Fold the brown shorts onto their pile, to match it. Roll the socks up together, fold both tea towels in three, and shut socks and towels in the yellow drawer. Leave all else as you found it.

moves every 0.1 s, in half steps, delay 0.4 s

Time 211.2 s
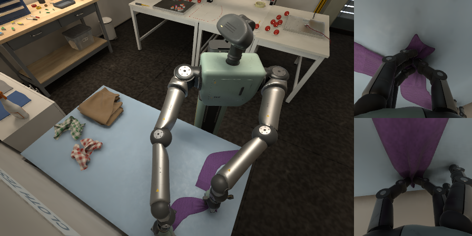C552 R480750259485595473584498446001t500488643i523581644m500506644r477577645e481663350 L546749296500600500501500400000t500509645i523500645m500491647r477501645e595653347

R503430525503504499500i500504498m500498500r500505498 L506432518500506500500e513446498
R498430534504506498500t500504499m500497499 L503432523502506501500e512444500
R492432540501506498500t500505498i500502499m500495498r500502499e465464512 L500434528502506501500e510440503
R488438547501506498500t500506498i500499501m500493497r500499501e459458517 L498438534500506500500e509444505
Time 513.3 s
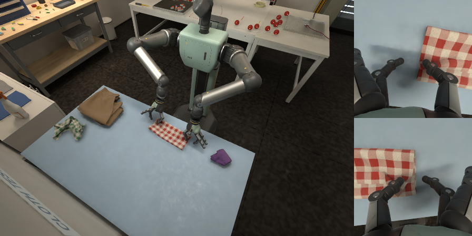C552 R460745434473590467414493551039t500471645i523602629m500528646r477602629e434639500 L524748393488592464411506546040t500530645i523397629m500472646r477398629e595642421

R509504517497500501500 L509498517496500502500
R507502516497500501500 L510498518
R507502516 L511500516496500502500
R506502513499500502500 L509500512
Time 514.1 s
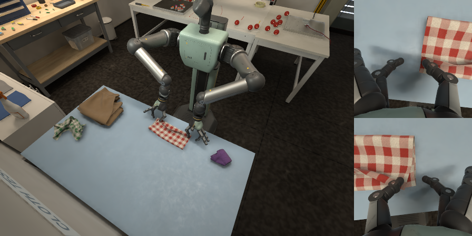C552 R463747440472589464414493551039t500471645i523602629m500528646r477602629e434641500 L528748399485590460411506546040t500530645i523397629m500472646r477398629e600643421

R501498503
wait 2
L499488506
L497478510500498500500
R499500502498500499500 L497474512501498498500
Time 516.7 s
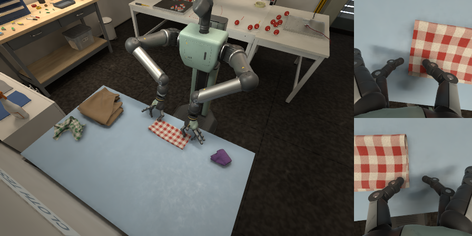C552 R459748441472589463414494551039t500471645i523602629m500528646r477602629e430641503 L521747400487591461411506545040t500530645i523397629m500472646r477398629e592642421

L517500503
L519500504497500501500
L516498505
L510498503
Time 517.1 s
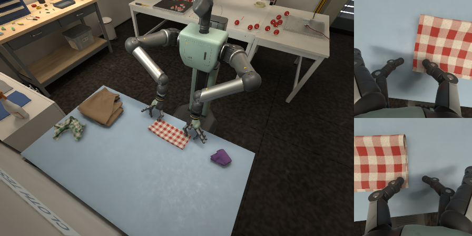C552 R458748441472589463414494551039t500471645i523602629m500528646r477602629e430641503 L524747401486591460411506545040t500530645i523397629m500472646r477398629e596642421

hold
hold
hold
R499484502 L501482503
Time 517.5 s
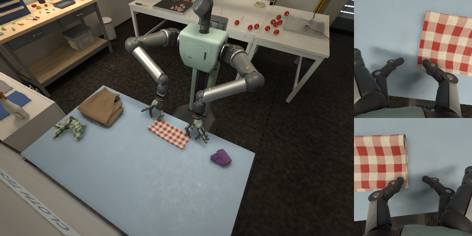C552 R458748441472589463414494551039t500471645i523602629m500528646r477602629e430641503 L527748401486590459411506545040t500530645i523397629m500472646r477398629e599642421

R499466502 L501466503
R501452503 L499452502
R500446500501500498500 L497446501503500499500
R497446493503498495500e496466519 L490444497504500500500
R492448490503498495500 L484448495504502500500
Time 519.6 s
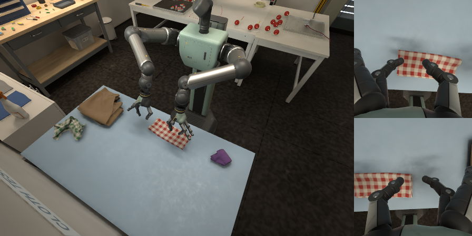C552 R445713418483594470412500548039t500471645i523602629m500528646r477602629e432625507 L498713389484594470412500548040t500530645i523397629m500472646r477398629e578626427

L502500501
L503500502
L503500502
hold
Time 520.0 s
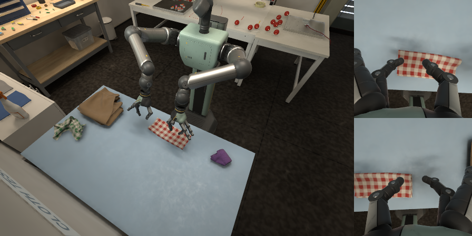C552 R445713418483594470412500548039t500471645i523602629m500528646r477602629e432625507 L498713389484594470412500548040t500530645i523397629m500472646r477398629e579627427

hold
B501499499
B506496496
B512491492
B519486488
B525481484
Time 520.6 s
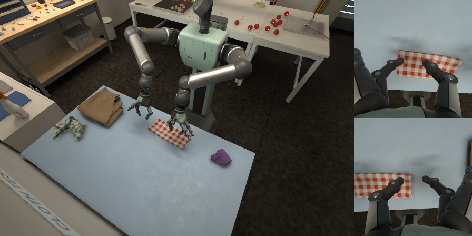C552 R445713418483594470412500548039t500471645i523602629m500528646r477602629e432625507 L498713389484594470412500548040t500530645i523397629m500472646r477398629e579627427

L495500501 B530477481
B535474478
B539470475
B543467472
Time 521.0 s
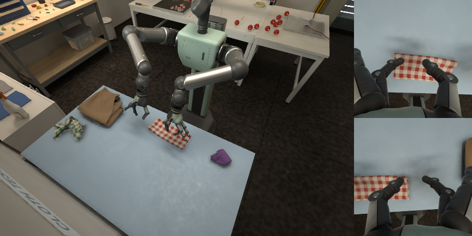C552 R432713418482594470414500551039t500471645i523602629m500528646r477602629e422626507 L484713387483594470414500551040t500530645i523397629m500472646r477398629e565627422

B547464469
B548463468
B551460466
B552459465
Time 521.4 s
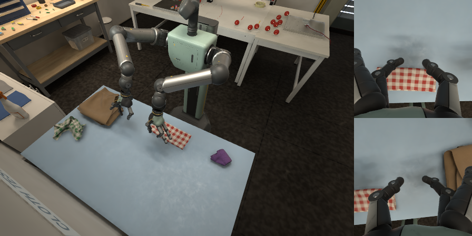C552 R403713419480594472418500557039t500471645i523602629m500528646r477602629e400625509 L453713384480594472418500557040t500530645i523397629m500472646r477398629e536627413

B553459465
B551460466
B551461467
B548463469
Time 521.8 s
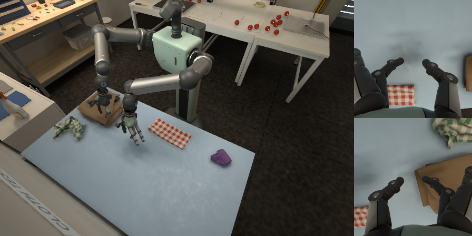C552 R365713424477594474424500565039t500471645i523602629m500528646r477602629e370625514 L410713384478594474424500565040t500530645i523397629m500472646r477398629e497627405

B546464470
B542468472
B539471474
B534474478
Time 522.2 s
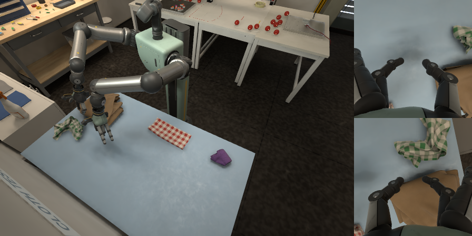C552 R331713432475594476430500572039t500471645i523602629m500528646r477602629e342625522 L373714388476594476430500572040t500530645i523397629m500472646r477398629e457627400

B528478482
B523483485
B517487488
B511492493
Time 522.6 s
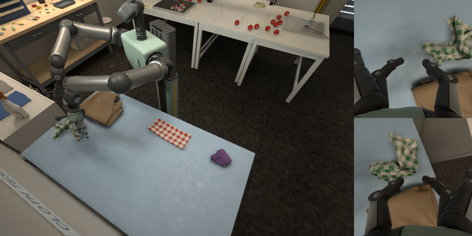C552 R301713442473594478436500577039t500471645i523602629m500528646r477602629e320625530 L339714395474594478436500577040t500530645i523397629m500472646r477398629e425627399

hold
hold
hold
R503498499
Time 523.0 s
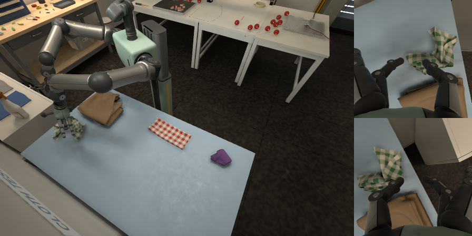C552 R286713448473594479440500580039t500471645i523602629m500528646r477602629e311625534 L322714399473594479440501580040t500530645i523397629m500472646r477398629e411626400

hold
hold
hold
hold
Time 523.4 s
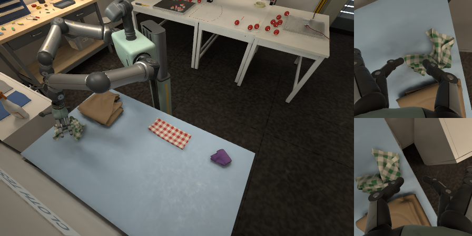C552 R286713448472594479440500580039t500471645i523602629m500528646r477602629e311625534 L322713399473594479440500580040t500530645i523397629m500472646r477398629e411627400

hold
hold
L491504504500496500500
L480510506501492503500
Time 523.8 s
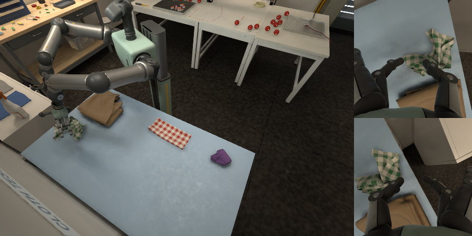C552 R285713447472594479440500580039t500471645i523602629m500528646r477602629e311625534 L321714399473594479440500580040t500530645i523397629m500472646r477398629e411627400

L469516509501488503500
L462518510501484503500
L460520509501482503500
L460524509500482504500
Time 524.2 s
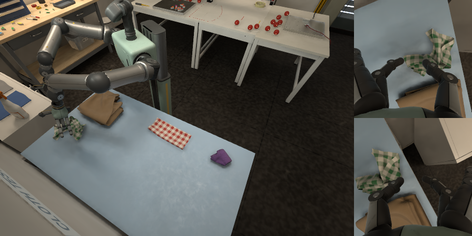C552 R286713447472594479440500580039t500471645i523602629m500528646r477602629e311625534 L320714399473594479438500579040t500530645i523397629m500472646r477398629e408628401

L461524507500482504500
L465526504500482504500
L467526504501482505500
L467528504501484505500
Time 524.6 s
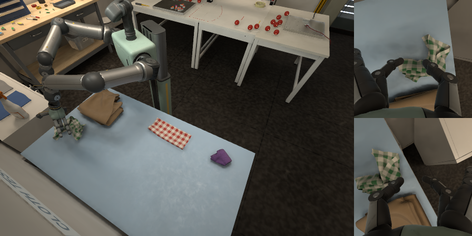C552 R286713447472594479440500580039t500471645i523602629m500528646r477602629e311625534 L312719401474594476429498571040t500530645i523397629m500472646r477398629e399632407

L468528502501484503500
L468530502501482503500
L468528502500482504500
L472530500500484504500
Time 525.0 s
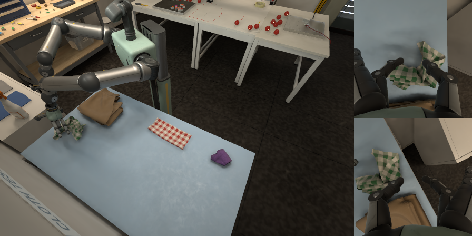C552 R286713448472594479440500580039t500471645i523602629m500528646r477602629e311625534 L303725401475593474420495560040t500530645i523397629m500472646r477398629e391639413

L473530498500486504500
L474532496501488503500
L475534494
L476536493499498502500
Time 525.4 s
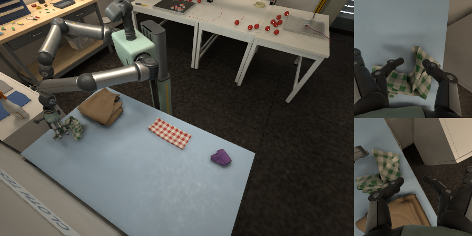C552 R285713448472594479440500580039t500471645i523602629m500528646r477602629e311625534 L295733401477593471413493548040t500530645i523397629m500472646r477398629e383646422

L483538497
L490536501
L495528504
L499518506
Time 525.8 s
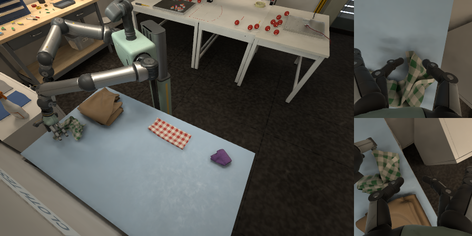C552 R286713448472594479440500580039t500471645i523602629m500528646r477602629e311625534 L289740400478593470410492543040t500530645i523397629m500472646r477398629e377657435

L503508502
hold
hold
hold
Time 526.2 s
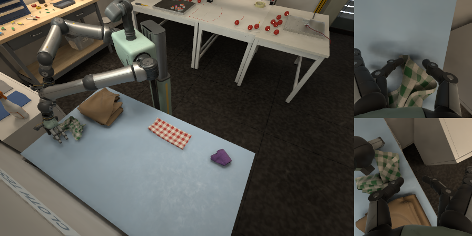C552 R285713448472594479440500580039t500471645i523602629m500528646r477602629e311625534 L286747400478593470410492543040t500530645i523397629m500472646r477398629e374667446

hold
L509498501
L511500502
L512504503
L512506500
L512506500
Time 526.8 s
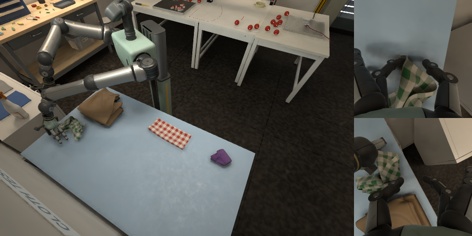C552 R285713448472594479440500580039t500471645i523602629m500528646r477602629e311625534 L286748400477592469410492543040t500530645i523397629m500472646r477398629e374668446

hold
hold
L509502501m500497501
hold
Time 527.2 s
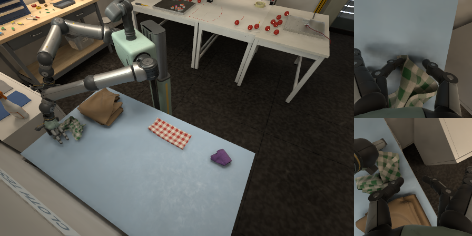C552 R286713448472594479440500580039t500471645i523602629m500528646r477602629e311625534 L286749400477592469410492543039t500530645i523397629m500473646r477398629e374668445

L514502499
L518500497m500496502
L522500495m500495502
L527502493
L528502491m500494502
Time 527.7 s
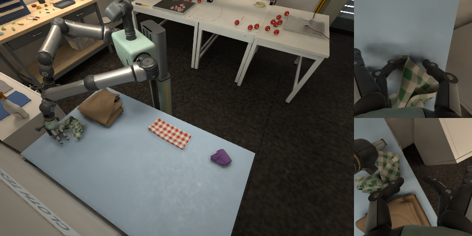C552 R285713448472594479440500580039t500471645i523602629m500528646r477602629e311625534 L287749400477592469410492543038t500530645i523397629m500474646r477398629e374667444

L530502490
L530502490m500493502
L528502491
L527502490m500493501
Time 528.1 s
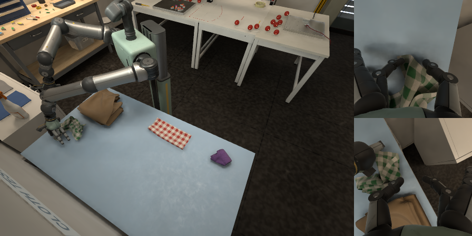C552 R285713448472594479440500580039t500471645i523602629m500528646r477602629e311625534 L290749399477592469410492543038t500530645i523397629m500475646r477398629e378661432

L527502490m500493501
L527502490m500493501
L526502492
L521502492
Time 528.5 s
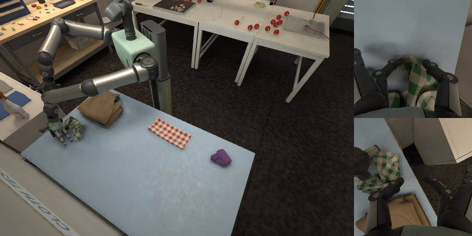C552 R286713448472594479440500580039t500471645i523602629m500528646r477602629e311625534 L295749397477592469410492543039t500530645i523397629m500473647r477398629e382658423

L518502494
hold
hold
Lm500496501
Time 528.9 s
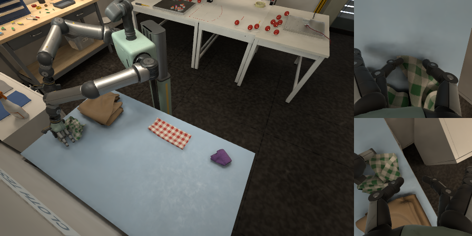C552 R286713448472594479440500580039t500471645i523602629m500528646r477602629e311625534 L299749395477592469410492543041t500530645i523397629m500471647r477398629e385656418

hold
L503498499t500499500m500499500
L504492500501502498500t500496500m500504500
L505488499502506497500m500505500
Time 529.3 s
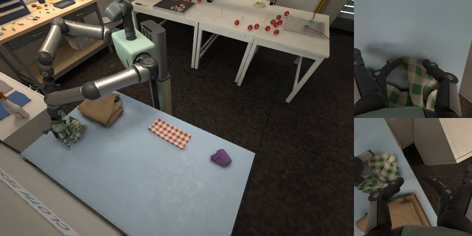C552 R286713448472594479440500580039t500471645i523602629m500528646r477602629e311625534 L300749395477592469410492543041t500530645i523397629m500471647r477398629e386656417

L505484499502506497500t500496500m500505500
L504482500502506497500t500496500m500505500
L503486502502508497500i500501501m500506499r500501501
L506492501503510495500t500499500i500500501m500501500r500500499
L508496502503510495500t500499500m500503499r500500499
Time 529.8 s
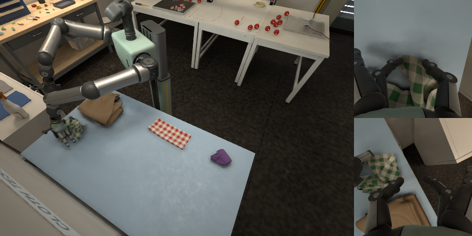C552 R286713447472594479440500580039t500471645i523602629m500528646r477602629e311625534 L300747395478593471412493546034t500526645i523397629m500475647r477398629e386655417

L507498504501510494500t500494499i500503503m500509498r500502502
L509498505501510494500t500499500i500501500m500502500r500499499
L509498505503510495500i500499499m500498501
L506504501502506497500i500497497
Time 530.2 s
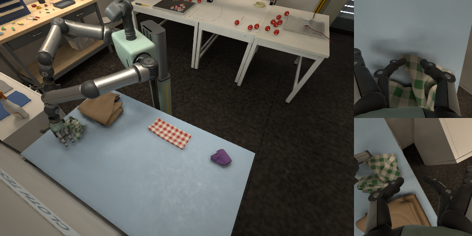C552 R286713448472594479440500580039t500471645i523602629m500528646r477602629e311625534 L301745395479594474414495551028t500524645i523397629m500478646r477399630e386653417

L504512500i500497497r500498498
L503518502i500496497r500498498
L503516502
L503508502i500497497
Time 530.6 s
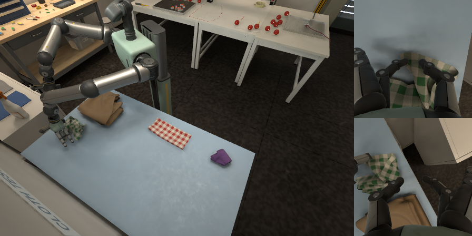C552 R286713448472594479440500580039t500471645i523602629m500528646r477602629e311625534 L302746395482596477418498557025t500522644i523400632m500480646r477401632e386653418

Li500499499r500498498
hold
hold
hold
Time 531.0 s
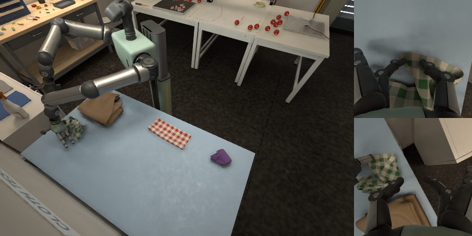C552 R285713448472594479440500580039t500471645i523602629m500528646r477602629e311625534 L302749396482596477418498557026t500523644i523397629m500479647r477403634e385655418

hold
L504498500
hold
L504496500
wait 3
L503502502
L503504502
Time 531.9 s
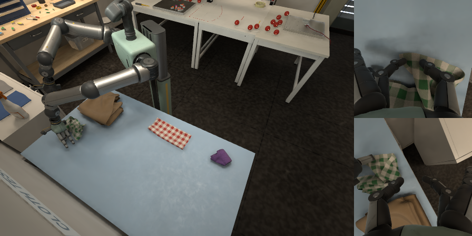C552 R286713448472594479440500580039t500471645i523602629m500528646r477602629e311625534 L302749396482596477418498557026t500523644i523397629m500479647r477404635e385655418

L503506502
L503506502
hold
hold
Lm500499501
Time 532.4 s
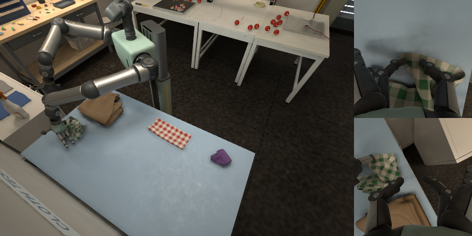C552 R286713448472594479440500580039t500471645i523602629m500528646r477602629e311625534 L302749396482596477418498557026t500523644i523397629m500479646r477404635e385655418

L503506502
Lm500498501
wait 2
Lt500498501m500502501r500493494
L503504502t500496501m500504501
Lt500496500
Lt500495500m500504500
Lt500494500m500505500
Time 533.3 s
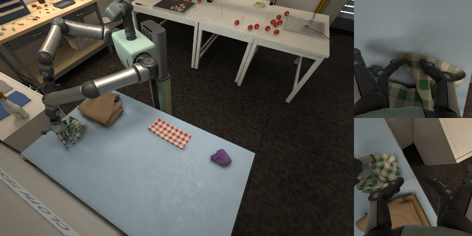C552 R286713448472594479440500580039t500471645i523602629m500528646r477602629e311625534 L302749396482595477418498557026t500523644i523397629m500479646r477404635e385656418

L504504500
Lt500494500m500504501
Lt500494499m500504500
Lt500494500m500505500
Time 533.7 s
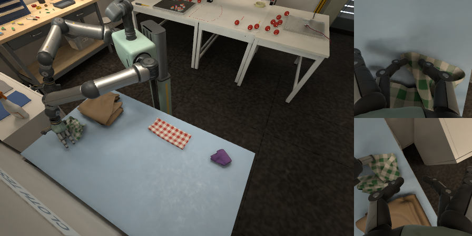C552 R286713448472594479440500580039t500471645i523602629m500528646r477602629e311626534 L302749396481596477418498557017t500518645i523397629m500484646r477398630e385656418

Lt500494500m500505500
Lt500495500m500505500
Lt500494500m500505500
Lt500494500m500506500
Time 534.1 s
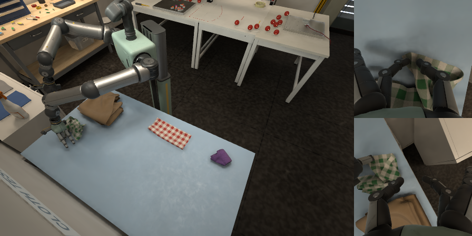C552 R286713448472594479440500580039t500471645i523602629m500528646r477602629e311625534 L302749396481596477418498557008t500514645i523397629m500488646r477398630e385655418

Lt500494499
L505506499t500495498m500506498
Lt500489495i500504504m500515493r500502501
L505506499t500484493i500506505m500521489r500505504
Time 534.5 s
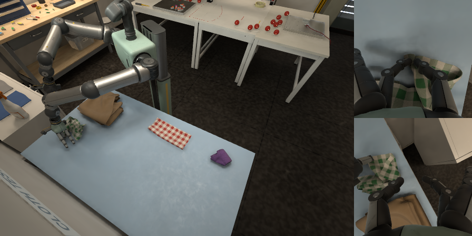C552 R286713448472594479440500580039t500471645i523602629m500528646r477602629e311625534 L302749396481596477418498557002t500510646i523397629m500491647r477398630e385655418

Lt500484492i500506505m500523488r500508506
L505504499i500506505r500506505
Li500506505r500504503
Li500506505
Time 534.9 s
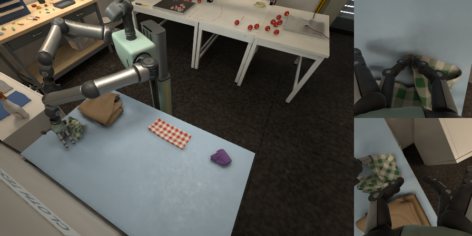C552 R286713448472594479440500580039t500471645i523602629m500528646r477602629e311625534 L302749396481596477418498557000t500509646i523401632m500492647r477404635e385655418

Li500506504r500501501
Li500504503
Li500503502
Li500503502
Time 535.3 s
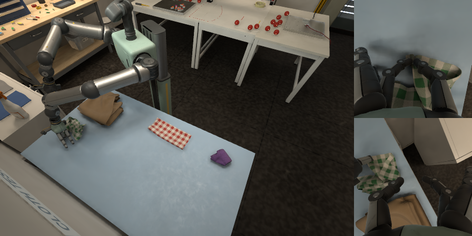C552 R286713448472594479440500580039t500471645i523602629m500528646r477602629e311625534 L302749396481596477418498557000t500509646i523407637m500492647r477410639e385655418

Li500501501
L504506500i500501500
hold
L504504500
Li500497498
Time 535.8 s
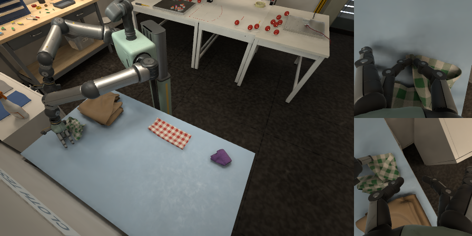C552 R286713448472594479440500580039t500471645i523602629m500528646r477602629e311625534 L302749396481596477418498557000t500509646i523412641m500492647r477411640e385655418

hold
hold
hold
hold
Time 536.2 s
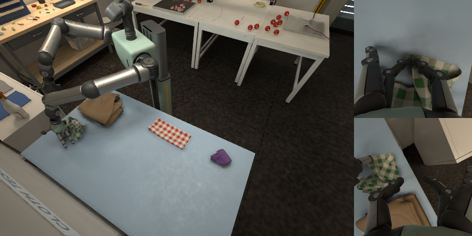C552 R286713448472594479440500580039t500471645i523602629m500528646r477602629e311625534 L302749396481596477418498557000t500509646i523415643m500492647r477411640e385655418

hold
R504498498 L507496500
R506498494 L508486498
R508498491501496498500 L509480496500502500500t500486494m500520491r500501500
R511498490501492498500 L512476496499506502500t500490496m500514494
R512500488504490498500 L514480492497508501500t500491496m500512495r500501501
R515502486505486496500 L516484489497510501500i500496497r500504502
R515504486505486496500 L519488484496510502500r500504502
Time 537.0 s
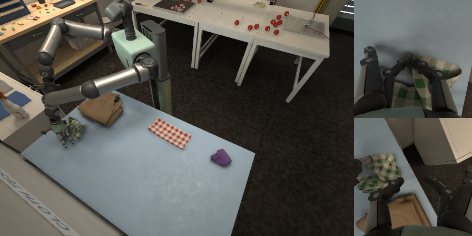C552 R286713447473594479440500580039t500471645i523602629m500528646r477602629e311626533 L303748395482596477418498557000t500509646i523415642m500492647r477411640e386654417

R514504485505486496500 L523488481496510502500i500495497r500501500
R518506483505484496500 L526490480497510501500r500502501
R519508484505484496500 L526490476497510501500r500503501
R519510484505486496500 L528492473496510502500
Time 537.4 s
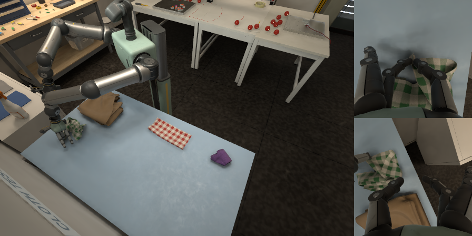C552 R288714444477595480433499574039t500471645i523602629m500528646r477602629e312626530 L305744393479595477422499563000t500510646i523415642m500492648r477414642e391650411

R522512483503486495500 L532494470496512502500r500503501
R523512481503486495500 L536496468498512503500
R523512481505486496500 L535494465496510502500
R518510485504488498500 L529496471497508501500
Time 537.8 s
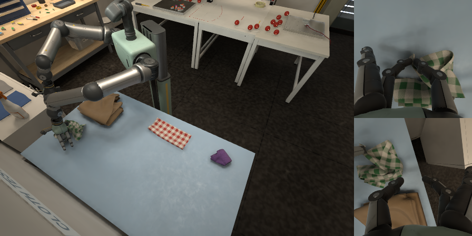C552 R292716440482597481425499566039t500471645i523602629m500528646r477602629e314627525 L310742388476594476427499568000t500510646i523411640m500492648r477418643e397647404

R514508492501492498500 L520498482
R507504500 L511498493500502500500
R503500502
R502498501500500500500
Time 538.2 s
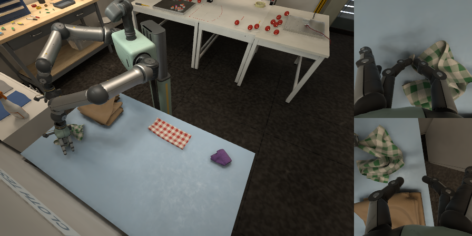C552 R297719435488598483418500557039t500471645i523602629m500528646r477602629e316628520 L318741380473593475433500575000t500509646i523410639m500492648r477419644e406645398

R502498501
hold
hold
R502498504
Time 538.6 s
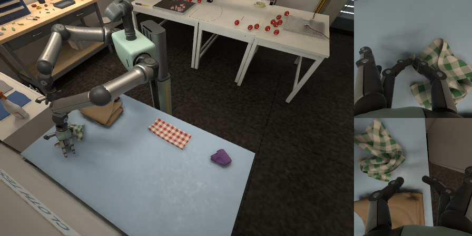C552 R298719435488598483417500555039t500471645i523602629m500528646r477602629e316629519 L319741379472593476434500575000t500509646i523410639m500492648r477419644e407645397

L501498503
hold
hold
hold
hold
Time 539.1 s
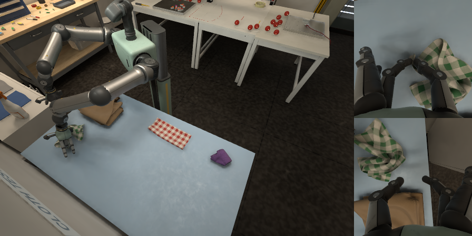C552 R298719435488598483417500555039t500471645i523602629m500528646r477602629e316629519 L319741379473593476434500575000t500509646i523410639m500492648r477419644e407645397

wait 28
L501488503499500502500
L501478503495502504500
L503466502494502506500
L507460504496502507500
L507456504496502507500
L507456504494502506500
